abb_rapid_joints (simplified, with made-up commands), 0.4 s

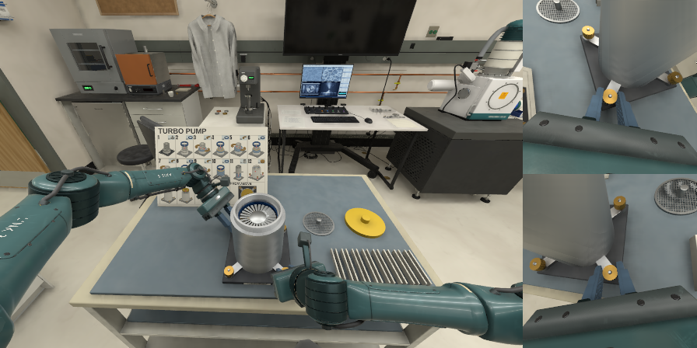R joints 60 27 -96 120 -162 73 75, 404 11 51, 58 31 -76, 47 -88 -1, 24. L joints 78 37 -105 56 -38 72 -106, 525 186 51, -21 -67 -71, -95 30 0, 24. Torso joints 464. Base. Head 11 34. Camera 116 17 550, 81 16 -57, 20 -98 0
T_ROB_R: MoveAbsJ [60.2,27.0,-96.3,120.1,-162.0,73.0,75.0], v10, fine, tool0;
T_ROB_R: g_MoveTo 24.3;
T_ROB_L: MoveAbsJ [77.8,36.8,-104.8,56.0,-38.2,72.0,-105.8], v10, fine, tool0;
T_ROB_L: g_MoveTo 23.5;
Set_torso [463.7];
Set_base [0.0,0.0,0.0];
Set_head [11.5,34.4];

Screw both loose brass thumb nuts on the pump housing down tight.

T_ROB_R: MoveAbsJ [60.1,26.2,-96.4,120.0,-162.4,75.0,76.6], v10, fine, tool0;
T_ROB_R: g_MoveTo 0.5;
T_ROB_L: MoveAbsJ [77.8,36.0,-104.6,54.9,-38.2,73.3,-106.9], v20, fine, tool0;
T_ROB_L: g_MoveTo 0.4;
Set_base [-0.1,-0.1,0.0];
